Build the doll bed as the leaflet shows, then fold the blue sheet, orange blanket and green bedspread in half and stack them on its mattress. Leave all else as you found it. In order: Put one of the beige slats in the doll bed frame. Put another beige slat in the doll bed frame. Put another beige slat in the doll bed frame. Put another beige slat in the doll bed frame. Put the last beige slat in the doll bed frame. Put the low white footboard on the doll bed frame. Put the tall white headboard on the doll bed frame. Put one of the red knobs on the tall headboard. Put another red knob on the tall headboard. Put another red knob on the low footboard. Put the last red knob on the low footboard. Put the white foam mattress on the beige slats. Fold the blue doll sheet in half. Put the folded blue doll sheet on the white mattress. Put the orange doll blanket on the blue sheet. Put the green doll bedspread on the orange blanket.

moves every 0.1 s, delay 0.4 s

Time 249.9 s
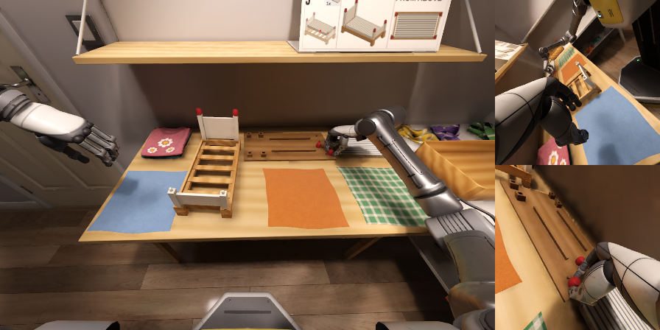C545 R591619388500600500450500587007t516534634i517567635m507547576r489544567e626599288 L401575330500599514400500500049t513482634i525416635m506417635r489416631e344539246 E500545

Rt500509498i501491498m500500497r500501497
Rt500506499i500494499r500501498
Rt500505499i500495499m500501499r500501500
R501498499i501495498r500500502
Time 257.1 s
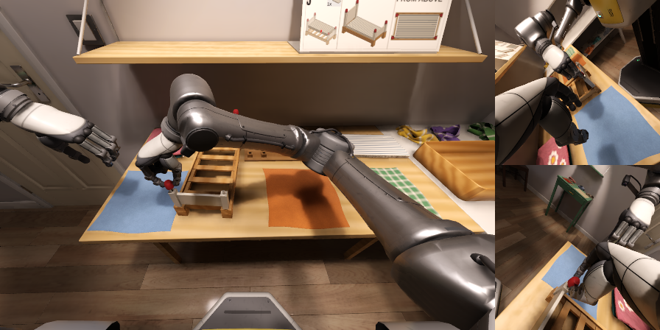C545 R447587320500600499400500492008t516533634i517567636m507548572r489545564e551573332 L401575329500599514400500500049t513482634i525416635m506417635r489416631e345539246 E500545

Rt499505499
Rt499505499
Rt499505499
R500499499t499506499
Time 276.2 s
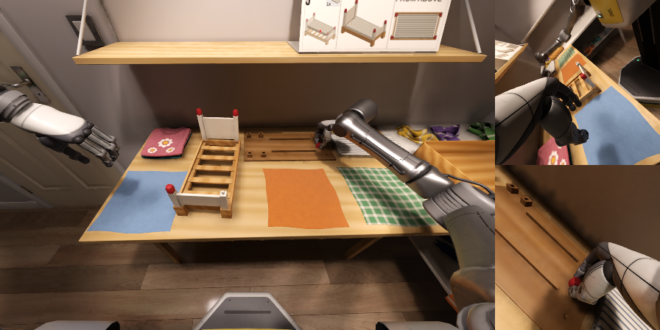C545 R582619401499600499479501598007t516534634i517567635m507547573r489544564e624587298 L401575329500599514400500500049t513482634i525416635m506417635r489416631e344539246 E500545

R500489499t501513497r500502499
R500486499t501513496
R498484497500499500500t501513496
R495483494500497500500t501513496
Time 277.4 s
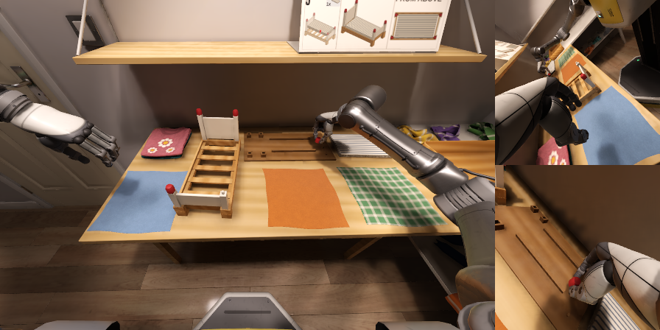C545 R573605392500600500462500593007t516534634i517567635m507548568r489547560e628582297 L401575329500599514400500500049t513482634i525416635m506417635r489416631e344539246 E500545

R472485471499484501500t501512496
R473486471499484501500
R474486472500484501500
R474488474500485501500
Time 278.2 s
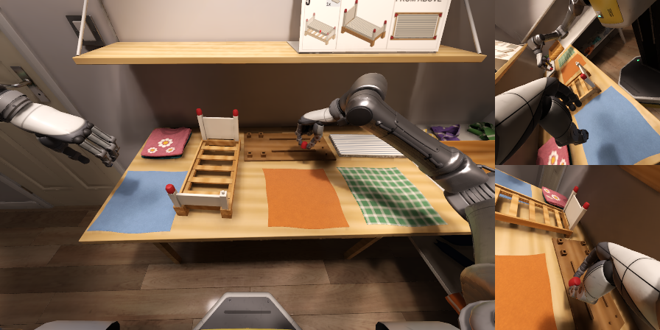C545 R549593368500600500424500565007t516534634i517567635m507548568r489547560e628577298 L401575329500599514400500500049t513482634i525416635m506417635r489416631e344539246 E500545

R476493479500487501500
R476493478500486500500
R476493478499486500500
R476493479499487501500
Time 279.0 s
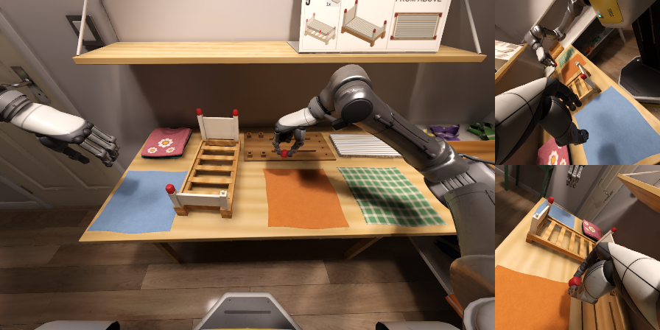C545 R526587349501600499404501527007t516534634i517567635m507548568r489547560e619575308 L401575329500599514400500500049t513482634i525416635m506417635r489416631e344539246 E500545

R477494479499487501500
R477493479500487500500
R476492479500486500500
R476493479500487501500
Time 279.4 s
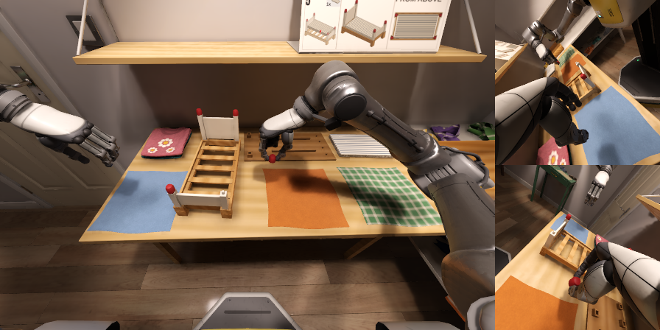C545 R515584340501600500400501507007t516534634i517567635m507548568r489547560e612574315 L401575329500599514400500500049t513482634i525416635m506417635r489416631e344539246 E500545

R477494479500487501500
R478494479499487500500
R479496481499489500500
R482498484500491501500
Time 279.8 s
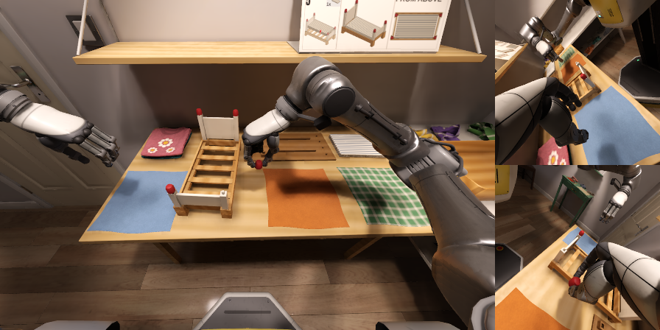C545 R504581331501600500401501486007t516534634i517567635m507548568r489547560e602572321 L401575329500599514400500500049t513482634i525416635m506417635r489416631e345539246 E500545

R486501488500492501500
R489504491500494500500
R490506493500496500500
R491506494500496501500
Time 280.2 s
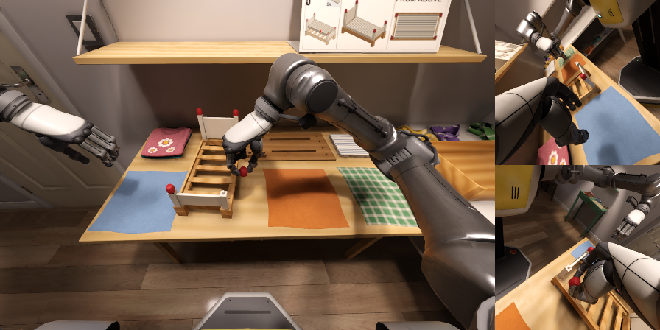C545 R494580323501600499405501469007t516534634i517567635m507548568r489547560e592571326 L401575329500599514400500500049t513482634i525416635m506417635r489416631e345539246 E500545

R492506494500496501500
R492506494500497500500
R492506494500497500500
R492506495500497500500
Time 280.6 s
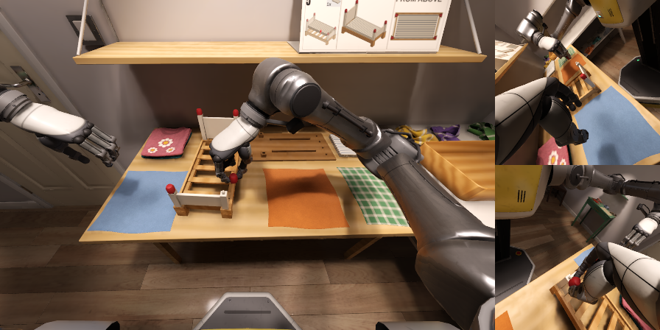C545 R489582319501600500408501460007t516534634i517567635m507548568r489547560e587572328 L401575329500599514400500500049t513482634i525416635m506417635r489416631e345539246 E500545

R494504496500497501500
R497503497
hold
hold
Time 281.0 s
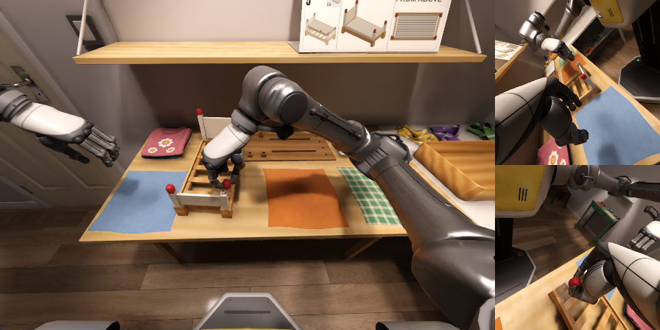C545 R485585317501600499410501456007t516534634i517567635m507548568r489547560e583574329 L401575329500599514400500500049t513482634i525416635m506417635r489416631e345539246 E500545

R500499499
R500499499
hold
hold
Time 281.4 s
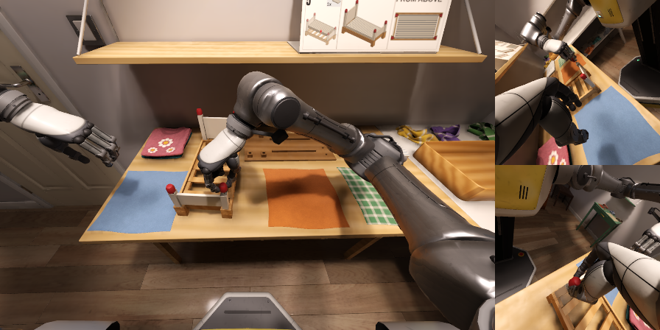C545 R483586316500600499411500454007t516534634i517567635m507548568r489547560e582575329 L401575329500599514400500500049t513482634i525416635m506417635r489416631e345539246 E500545

R501501499
R500502500
R500503500e496506499
R500503499
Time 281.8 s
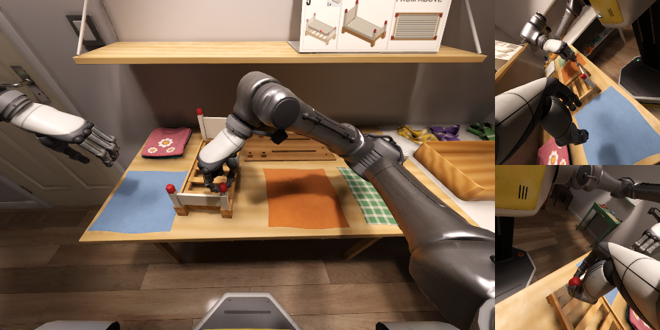C545 R483586316500600499411500454007t516534634i517567635m507548568r489547560e582575329 L401575329500599514400500500049t513482634i525416635m506417635r489416631e345539246 E500545

hold
hold
hold
hold
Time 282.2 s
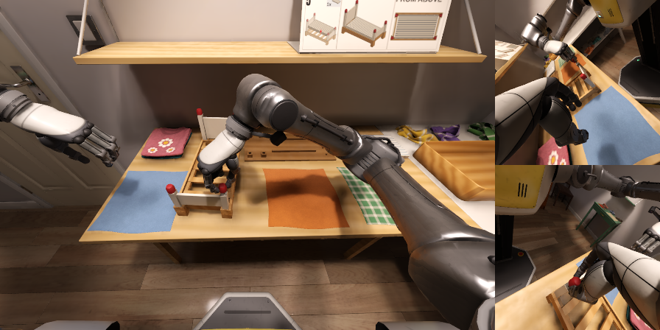C545 R483588317500600499411500454007t516534634i517567635m507548568r489547560e581577329 L401575329500599514400500500049t513482634i525416635m506417635r489416631e345539246 E500545

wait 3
Rt502513496i501489497
hold
R502500499
hold
R502501500
R501501500
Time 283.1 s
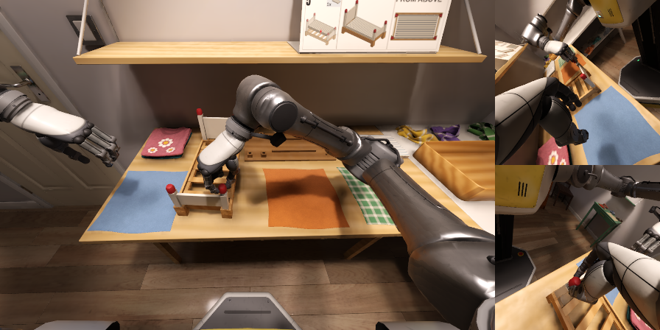C545 R483588317500600499411500454007t516535634i517567636m507548568r489547560e581577329 L401575329500599514400500500049t513482634i525416635m506417635r489416631e345539246 E500545

R501501499
R501501498
R501501499
R501502499
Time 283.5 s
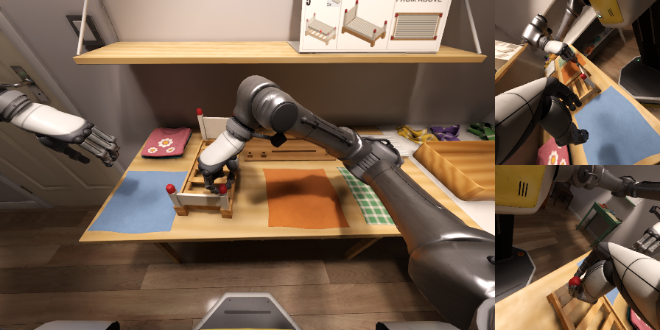C545 R483588317500600499411500454007t516535634i516568636m507548568r489547560e581577328 L401575329500599514400500500049t513482634i525416635m506417635r489416631e345539246 E500545

R501502499t501511497
hold
hold
R501502499t501513496i502485495
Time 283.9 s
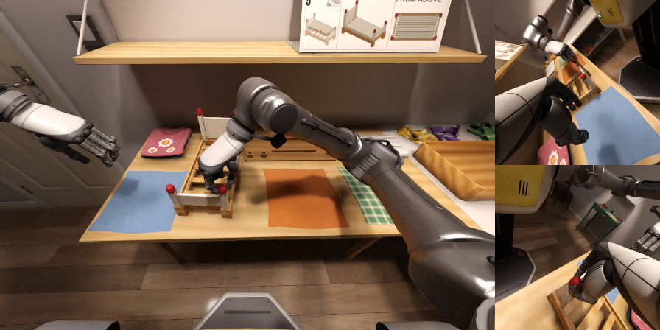C545 R483589317500600499411500454006t516535634i516568636m507548568r489547560e581578328 L401575329500599514400500500049t513482634i525416635m506417635r489416631e345539246 E500545

Rt502515496i503484495
R501502499t502516495
Rt502516495i503484495
Rt501516495
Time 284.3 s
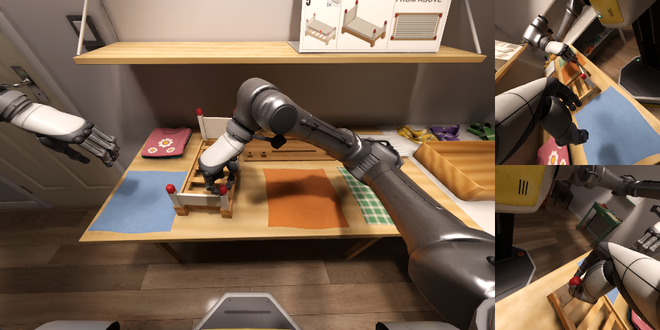C545 R483589317500600499411500454007t516535634i516568636m507548568r489547560e581578328 L401575329500599514400500500049t513482634i525416635m506417635r489416631e345539246 E500545

Rt502516495
Rt502516495
Rt502516495
Rt501512496i501488496
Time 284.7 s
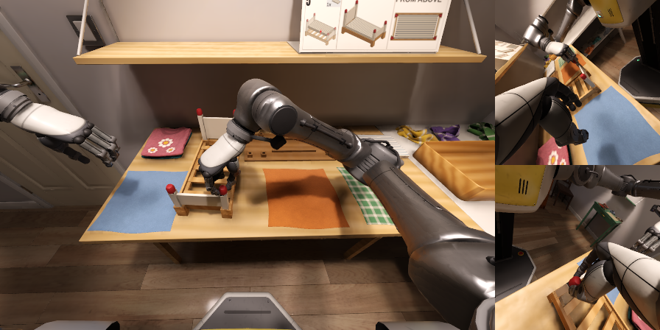C545 R483590317500600499411500454006t516535634i517567636m507548568r489547560e581578328 L401575329500599514400500500049t513482634i525416635m506417635r489416631e345539246 E500545

Rt500504499i500496499
Rt500499500i500501500
R501500499
Rt500499500i500501500
R501499499
Rt499497500i500503500
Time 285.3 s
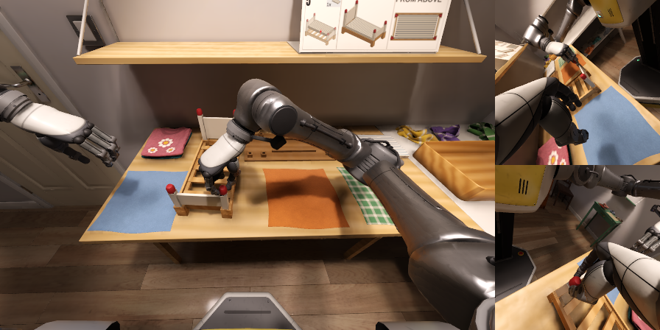C545 R483590317500600499411500454009t516534634i517569636m507548568r489547560e582578328 L401575329500599514400500500049t513482634i525416635m506417635r489416631e345539246 E500545

Rt499494500i500506500m500499503r500498503
Rt499494500i500505500m500499506r500497507
Rm500499506r500497507
R501498499i499500500m500500507r500498507
R501495499m500500506
R500491500m499500506r500500503
R500488500m499500502
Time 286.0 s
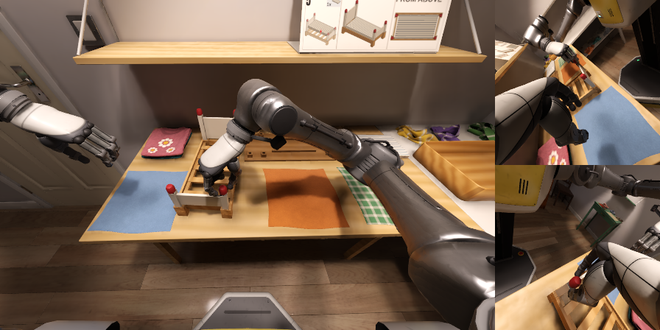C545 R483590317500600499411500454017t515528634i517575636m507547572r489544565e582578328 L401575329500599514400500500049t513482634i525416635m506417635r489416631e345539246 E500545

R500487499t500502500i500497499m500500502r500500501
R501489499t500503500i500495499m500500501
R501492499t501512498i502487497m500500499r500500499
R501495499t500501500i500499500m500500501r500500501
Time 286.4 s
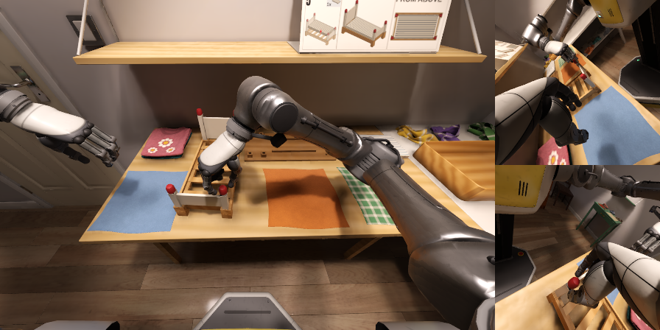C545 R483587317500600499411500454018t515527634i516575636m507547579r489543570e581576329 L401575329500599514400500500049t513482634i525416635m506417635r489416631e345539246 E500545

Rt500508498i501493498m500500499r500500499
Rt499495501i499506502m500500501r500500501
Rt499498501i499502501
Rt500500501i499500501
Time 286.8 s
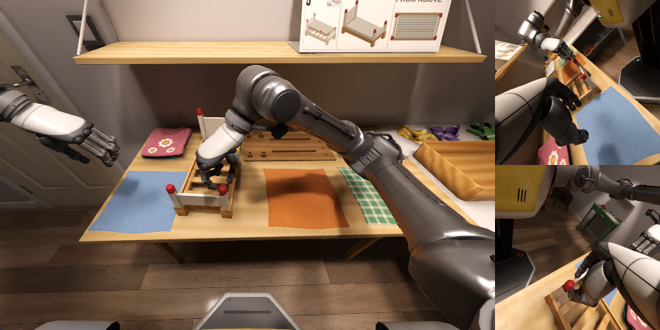C545 R483583317500600500411500454007t516533633i517567634m507547579r489543570e580573330 L401575329500599514400500500049t513482634i525416635m506417635r489416631e345539246 E500545

Rt501504500i500496500
Rt501505500i501495500
Rt501507498i501494498r500500499
Rt500499500i500499500r500501500
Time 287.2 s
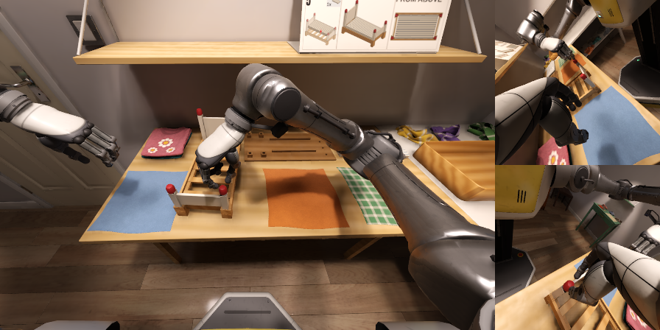C545 R483583317500600499411500454011t515531634i516570635m507547580r489543571e580573330 L401575329500599514400500500049t513482634i525416635m506417635r489416631e345539246 E500545

Rt500501500i500498500r500500499
Rt500508498i501491498m500500498r500500498
Rt500500501i500500501m500500501r500500501
Rt500502501i500499501m500500501r500500501
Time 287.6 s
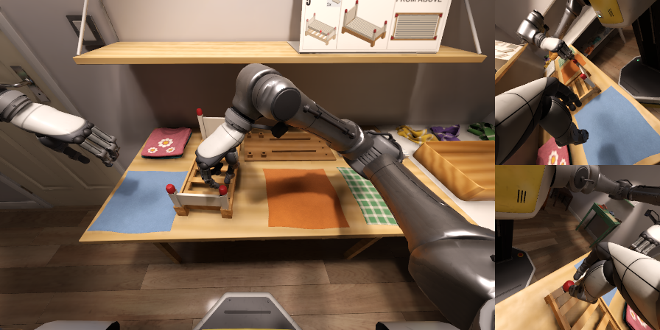C545 R483583317500600499411500454001t517538633i517563634m507547580r489543571e580573330 L401575329500599514400500500049t513482634i525416635m506417635r489416631e345539246 E500545

Rt500499502i500501502
Rt500503500i500496500
Rt501505500i501494500
Rt501505500
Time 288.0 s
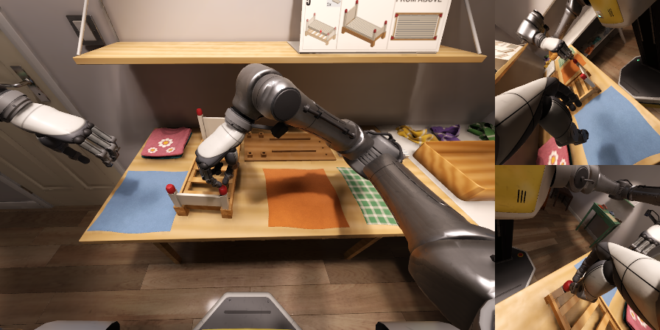C545 R483583317500600499411500454000t517540633i518560635m507547580r489544571e580573330 L401575329500599514400500500049t513482634i525416635m506417635r489416631e345539246 E500545

hold
Rt501510497i502488496m500500499r500500499
Rt501512496i502487495m500500496r500500497
Rt500504498i500495498
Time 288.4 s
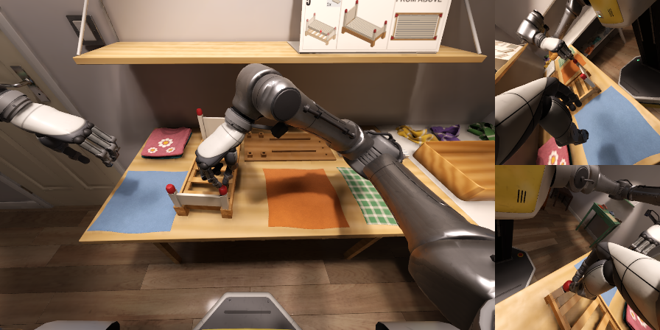C545 R483583317500600499411500454000t517543634i518558636m507547580r489544571e580573330 L401575329500599514400500500049t513482634i525416635m506417635r489416631e345539246 E500545

Rt500502499i499501500m500500496r500500497
Rm500500499r500500499
Rt501505499i500502500m500500502r500500501
Rr500500502
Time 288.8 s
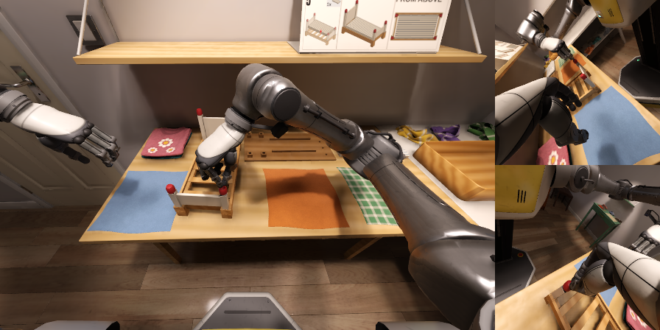C545 R483583317500600499411500454000t517543635i519554635m507547578r489544569e580573330 L401575329500599514400500500049t513482634i525416635m506417635r489416631e345539246 E500545

Rt501504499m500500503r500500502
Ri500502500r500500502
Rt501503499
hold
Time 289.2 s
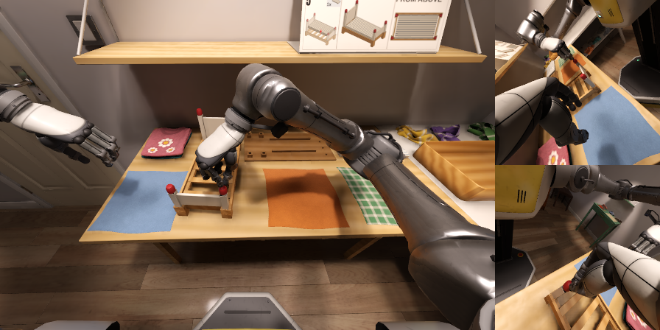C545 R483583317500600499411500454000t517542635i518554635m507547578r489544569e580573330 L401575329500599514400500500049t513482634i525416635m506417635r489416631e345539246 E500545

hold
Rt501504499
hold
hold
hold
hold
hold
Rt501503499
hold
hold
Rt501504499
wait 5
Rt501503499
hold
hold
hold
Rt501504499r500500499
hold
Rm500500499
hold
Ri500502500
R501500498
R500501497t501503499
R500502498
R501502499
R501502499t501504499
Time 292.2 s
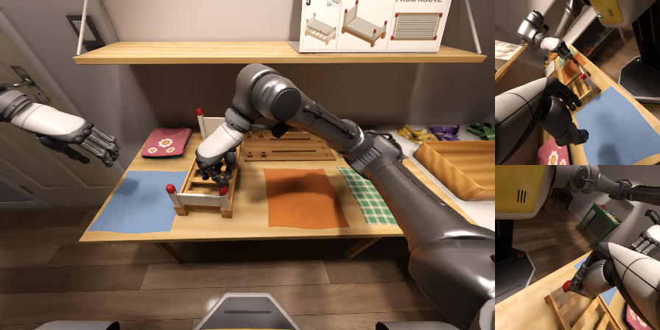C545 R483583317500600499411500454000t517541635i519554635m507547578r489544570e580573330 L401575329500599514400500500049t513482634i525416635m506417635r489416631e345539246 E500545

R501502499
R501502499
R501502499t502508497i501497498
R501503499t503514495i502491496m500500498r500500498
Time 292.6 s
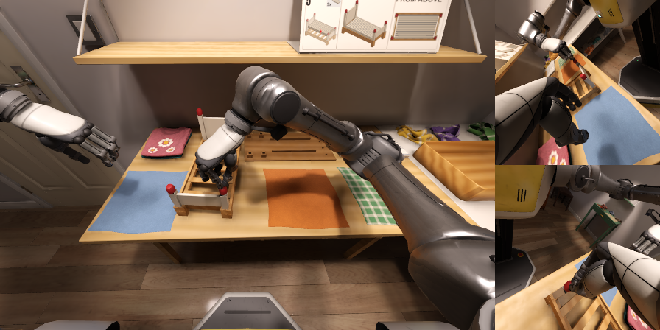C545 R482584317500600499411500454000t517541635i519554635m507547578r489544570e580574329 L401575329500599514400500500049t513482634i525416635m506417635r489416631e345539246 E500545

Rt504519493i503486494m500500497r500500497
R502504499t505523492i503483492m500500497r500500497
R502504499i500484492m500500497r500500497
R502504500t504518494i497489495m500500497r500501497
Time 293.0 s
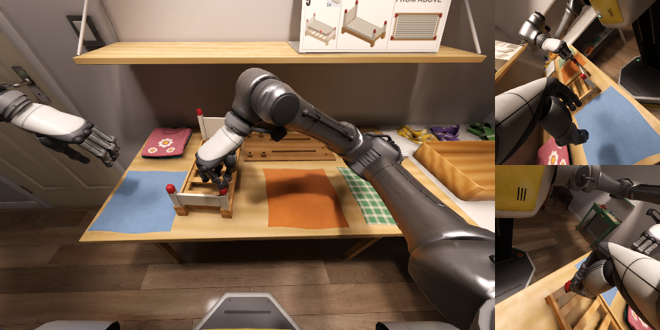C545 R482585317500600499411500454000t517542634i519553635m507547578r489544570e580574329 L401575329500599514400500500049t513482634i525416635m506417635r489416631e345539246 E500545

R501505500t505526489i505475487m500500497r500501497
R501505500500500499500t504521493i504479491m500500497
R502506499t501515495i501484493m500501498r500501499
R502506499t501510497i501490496m500501500
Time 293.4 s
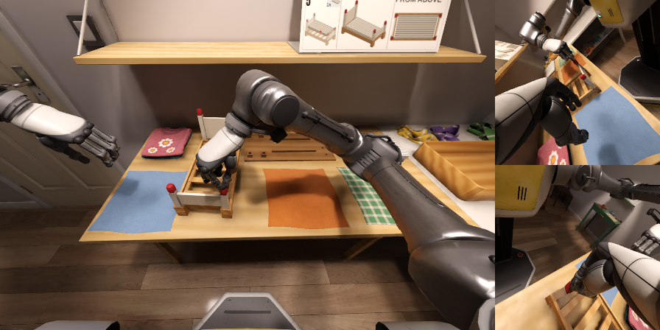C545 R482585317500600499411500454000t517544634i518555635m507547574r489544565e581575329 L401575330500599514400500500049t513482634i525416635m506417635r489416631e345539247 E500545

R501506500t501510497i502491497m500500502r500500502
R501506500t501510497m500500503
R501507499t501510497m500500503r500499503
R501508499t501510497
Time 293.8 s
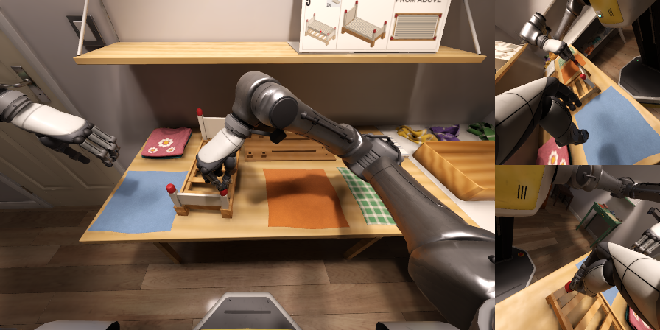C545 R482586317501600499411500454000t517543635i518555635m507547571r489545563e581575329 L401575330500599514400500500049t513482634i525416635m506417635r489416631e345539247 E500545

R501509499t501510497
R501510499t501510497m500500501
R501511499t501510497
R501512499t501510497
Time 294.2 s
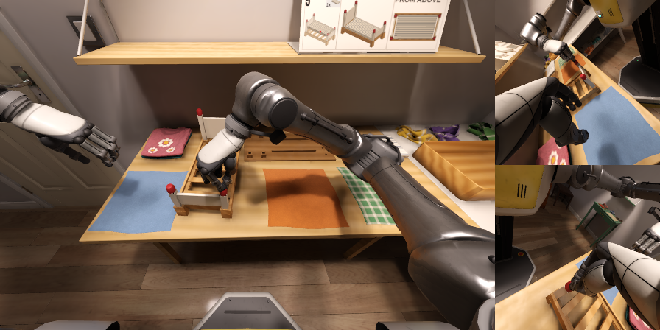C545 R482587317500600500411500454000t517543635i519555635m507548575r489544567e580575330 L401575330500599514400500500049t513482634i525416635m506417635r489416631e344539247 E500545

Rt501511497
Rt501511497
Rt501511497
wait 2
R501510500
R501508500
R501504499
R502500499t501511497
R502496499t501503499i499500500m500500501r500500501
R504492500m500500502r500500502
R510490502500503500500t500501499i499502500
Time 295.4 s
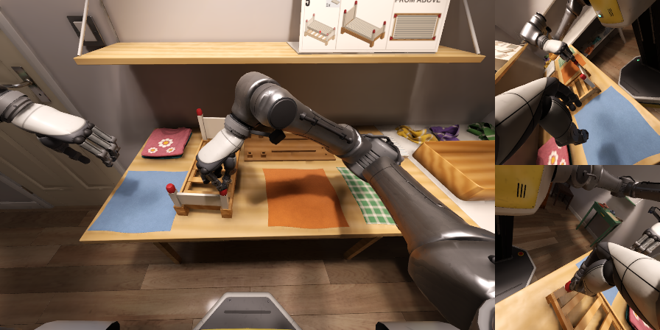C545 R482586317501600500411501454000t517543635i519554635m507547576r489544567e580575330 L401575330500599514400500500049t513482634i525416635m506417635r489416631e344539247 E500545

R517490504500506500500m500500503r500499503
R526492507500509501500t500498500i500504500m500500503r500499503
R532493510500512500500t501502499i500502500
R536494512500513500500t500500499i499506500
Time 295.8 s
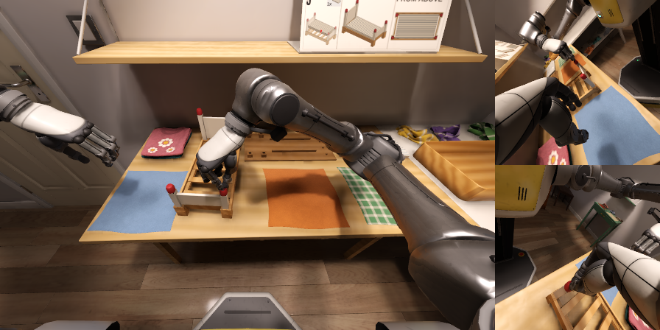C545 R484584317501600499411501454000t517543635i518556636m507547577r489544568e582573329 L401575329500599514400500500049t513482634i525416635m506417635r489416631e345539246 E500545

R537495513500513500500t501504499i500501500
R539497515500514499500t500500499i499505500
R540499517500515499500t501503500i500502500e536502479
R542502519500516500500t500499500i499506500
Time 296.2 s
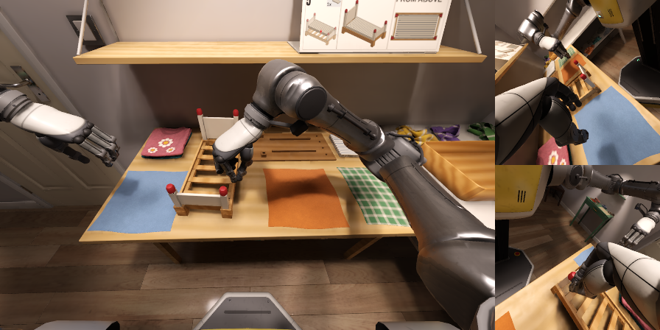C545 R495581321500600499405500469000t517541635i518555635m507547580r489543571e596572324 L401575329500599514400500500049t513482634i525416635m506417635r489416631e345539246 E500545

R543505521500516500500t501503500i500503500
R543505522500516499500t500499500i499505500
R543505522500516499500t500500499i499502500
R543506522501516499500t499496500i499505500
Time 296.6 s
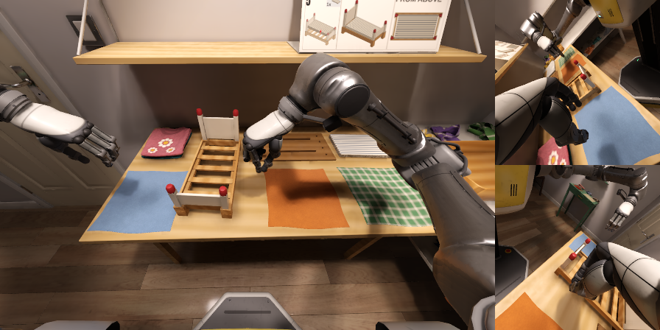C545 R512580328500600499400500490000t517541635i518555635m507547580r489543571e613572314 L401575329500599514400500500049t513482634i525416635m506417635r489416631e345539246 E500545

R543506522501515499500t500499500i500501500
R543506522500516500500t499496500i499504500
R543506522500516500500t500498500i500502500
R543506522501516499500t499495500i499505500
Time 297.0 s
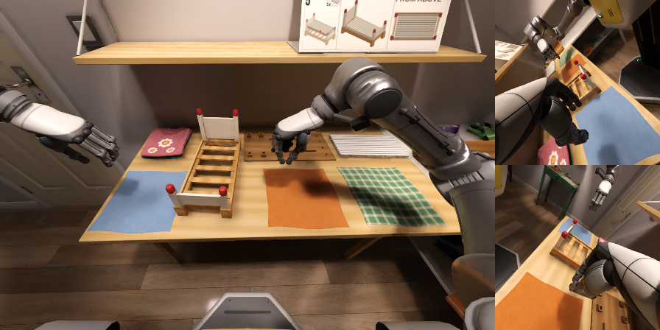C545 R531582338500600499401500515000t517541634i517560636m507547580r489543571e627572301 L401575330500599514400500500049t513482634i525416635m506417635r489416631e344539246 E500545

R543505522501516499500t500499500i500501500
R543505522500516500500t499496500i499504500
R543506522500516500500t500499500i500501500e509501484
R543506522501516499500t499496500i499505500
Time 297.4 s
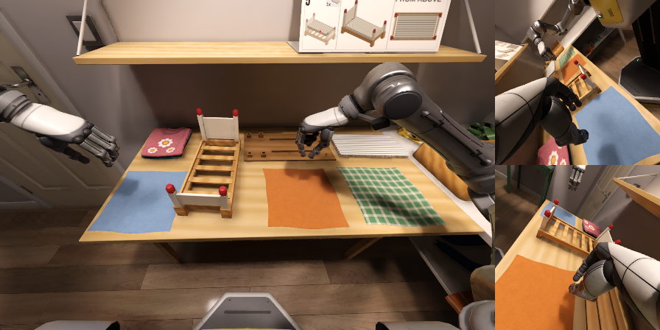C545 R550585348500600499408500539001t516538634i517563635m507547580r489543571e637571290 L401575330500599514400500500049t513482634i525416635m506417635r489416631e344539246 E500545

R542505522501516499500t500499500i500502500
R541506522500516499500t499496500i499505500
R540508522500516499500t500499500i500501500
R539509523501516499500t500496500i500504500
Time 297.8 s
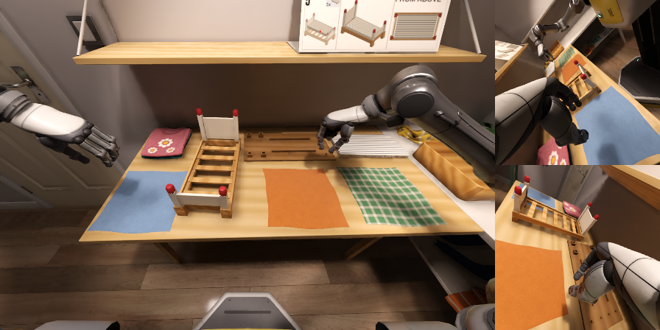C545 R569588358499600499420500560006t516535634i517566635m507548580r489543571e641571281 L401575330500599514400500500049t513482634i525416635m506417635r489416631e344539246 E500545

R537511523501516499500t500499500i500501500
R535512523501515500500t500496500i500505500
R534513524501515500500t500499500i500501500
R534513524500515499500t499496500i499505500
